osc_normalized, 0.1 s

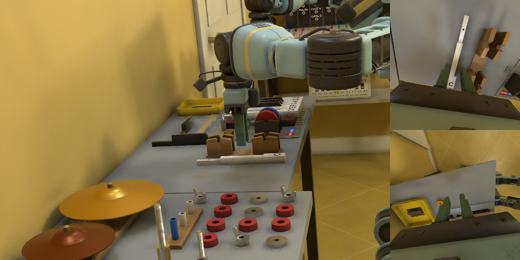R 470 -256 105, 1 0 -100, -100 -1 -1, 23. L 437 346 57, 1 0 -100, 1 -100 0, 26. Base. Camera 146 1732 468, 27 -93 -26, -96 -25 -11

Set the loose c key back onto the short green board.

[0.000, 0.000, 0.000, 0.000, 0.000, 0.000, 0.58, 0.001, -0.002, -0.026, 0.000, 0.000, 0.000, 0.53, 0.000, 0.000, 0.000]
